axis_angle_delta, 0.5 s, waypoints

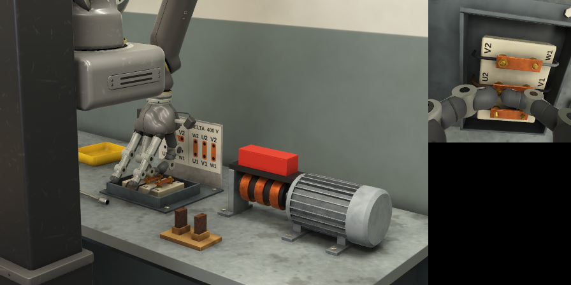R 482 254 53, -3 0 -100, -100 -7 3, 3, tips 0 -15 159, 30 122 160, 0 11 161, -30 121 161. Base. Camera -714 -910 573, 74 62 -26, 64 -77 1

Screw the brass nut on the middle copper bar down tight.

position: 0.0 0.1 0.0; rotation: 0.00 0.00 -1.00 53.7; gripper: 0.0; thumb: 0.0 0.5 -0.4; index: 0.0 -0.8 0.7; middle: 0.0 -0.9 -0.6; ring: 0.0 -0.7 0.6
base: 0.0 0.0 0.0
